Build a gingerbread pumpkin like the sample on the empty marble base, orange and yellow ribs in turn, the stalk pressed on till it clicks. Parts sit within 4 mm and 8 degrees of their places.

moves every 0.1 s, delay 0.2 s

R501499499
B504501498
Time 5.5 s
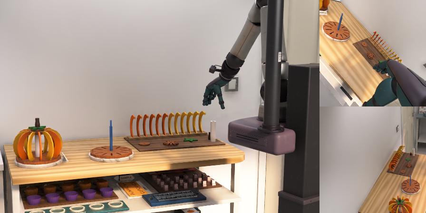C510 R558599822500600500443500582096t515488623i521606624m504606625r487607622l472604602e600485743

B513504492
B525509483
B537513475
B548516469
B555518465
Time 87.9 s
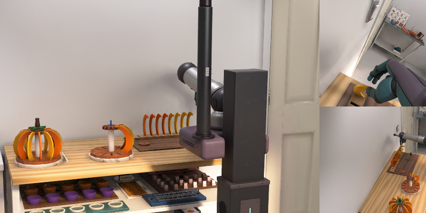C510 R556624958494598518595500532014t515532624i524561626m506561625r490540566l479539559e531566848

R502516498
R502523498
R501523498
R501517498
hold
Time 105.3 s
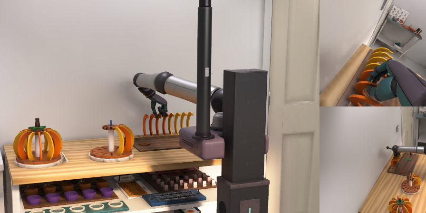C510 R497632937494598518595499532005t515537624i524556626m507556626r490540566l478539560e505576833

Rt501505498i500499499m500498499r500501499l501500499
Rr500501498l501500498
Rr500500497l500500497
Rr500500497
hold
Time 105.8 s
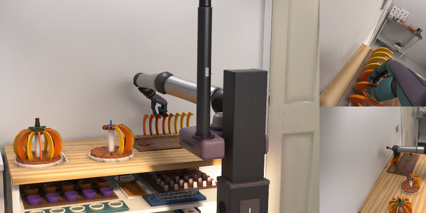C510 R497632938494598518595500532003t515537624i524555626m507555626r490541565l479539558e505576833

hold
R502489497
R503479494
R505470488
R508466479
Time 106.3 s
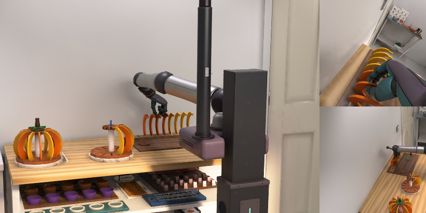C510 R497631937494598518595500532003t515537624i524555626m507555626r490540562l478539557e505576833

R512463465500499500500e475463458
R514461452500497500500
R510462441500489500500
R503465435499480500500
R494472434498472499500i499498499m499497498r500501499l501501499
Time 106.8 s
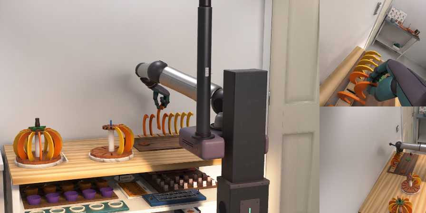C510 R500616923493598518593500536003t515537624i524555626m507555626r490540562l478539557e495558814

R487479437498466499500
R481484442498463498500
R478487446499461498500
R476488448499461498500
R475489450499460498500
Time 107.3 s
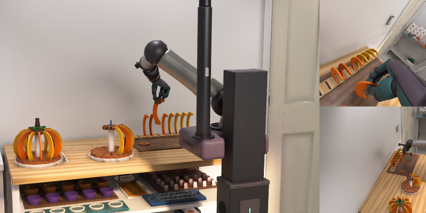C510 R494606898487599512567500574003t515537624i524555625m506554625r490541561l479540556e497535785

R474489450499460499500
R474489450499460499500
R474488450499460499500
R473488450499460498500
R473488451499460498500
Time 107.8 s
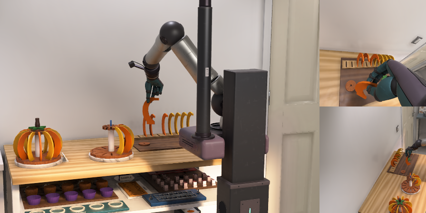C510 R483602878486599502517500598003t515537624i524555625m506554625r490541561l479540556e515516772

R473488451498460497500
R473488452496461496500
R474488453494461494500
R473487453494461494500t499504499
R473487452495460496500
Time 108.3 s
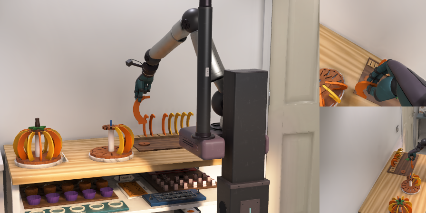C510 R472598858492599492463505593003t515537624i524555625m506554625r490541561l479540556e535506773

R473487450498460500500
R474488450500460503500
R475488450503461506500
R475489450505462508500
R475490451505461507500e508498501
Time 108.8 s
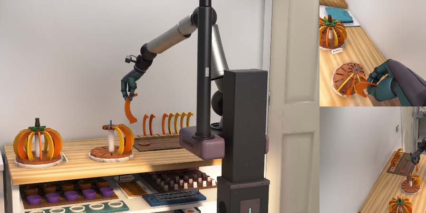C510 R461593838500599488419507559003t514537624i524555625m506554625r490541561l479540556e544503776

R474495452503460504500
R472504455502460502500
R472518461501461501500
R478538478501469501500
R484556495501478501500
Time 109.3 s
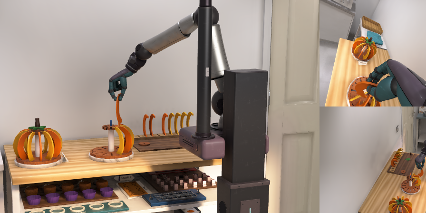C510 R451592821500600492401501513003t514537624i524555625m506554625r490541561l479540556e545503778

R491564510500488501500
R496562516
R499550515
R500538511
R501529507e485512514
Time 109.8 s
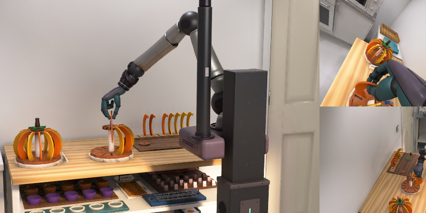C510 R445616821501600493401500488003t514537624i524555625m506554625r490541561l479540556e529511792

R501523504
R501515503
hold
R502502500
hold
